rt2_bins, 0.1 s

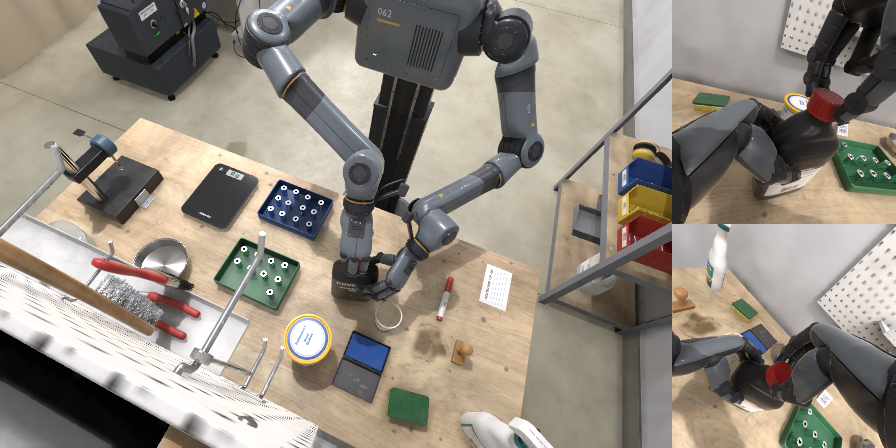R 640 93 226, 0 1 -100, 96 27 0, 30, tips 16 21 123, 25 68 125, 6 67 124, -13 42 57. L 634 118 130, 22 -76 -62, -96 -29 1, 50, tips 16 -11 124, 26 -78 125, 6 -78 125, -15 -74 120. Camera 964 148 943, -47 -17 -87, -40 92 4

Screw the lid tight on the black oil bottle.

0 128 128 128 128 128 97 214 128 128 128 128 128 128 128 128 128 128 128 128 128 128 128 128 128 128 161 128 128 128 128 128 128 128 128 128 128 128 128
